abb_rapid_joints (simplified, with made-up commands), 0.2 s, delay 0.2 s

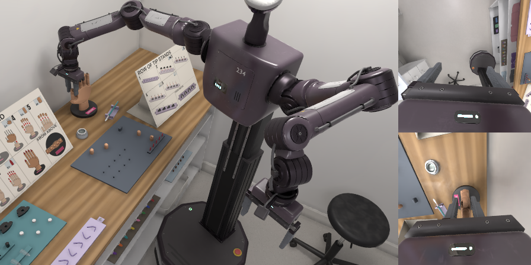R joints 70 81 -100 53 -64 15 -131, 333 -692 994, 0 0 -100, 27 -96 0, 30. L joints -21 137 18 92 -77 43 114, 472 411 1325, 0 0 -100, 0 -100 0, 110. Torso joints 919. Base. Camera 1032 569 2064, -60 -44 -66, -69 71 15
T_ROB_R: MoveAbsJ [69.6,81.5,-100.0,52.9,-63.5,15.1,-130.7], v10, fine, tool0;
T_ROB_R: g_MoveTo 30.2;
T_ROB_L: MoveAbsJ [-21.2,137.4,18.3,91.6,-76.8,43.0,113.8], v10, fine, tool0;
T_ROB_L: g_MoveTo 110.0;
Set_torso [919.4];
Set_base [0.0,0.0,0.0];

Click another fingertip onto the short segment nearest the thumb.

T_ROB_R: MoveAbsJ [72.1,83.3,-98.7,54.6,-66.8,13.2,-131.7], v80, fine, tool0;
T_ROB_L: MoveAbsJ [-21.2,137.3,18.3,91.7,-76.8,43.0,113.8], v10, fine, tool0;
Set_base [0.0,-0.1,0.0];
